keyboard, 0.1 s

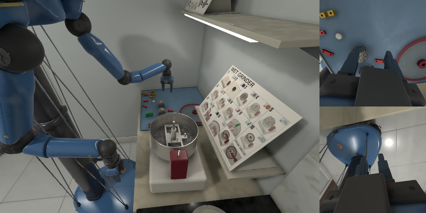R -237 719 386, 0 100 0, 8 0 -100, 26. L 41 611 1054, 3 100 9, 95 0 -31, 57. Base. Camera 758, -2 59 80, 100 4 0

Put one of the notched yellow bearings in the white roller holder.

L> a15 f10 w20 k1 q4
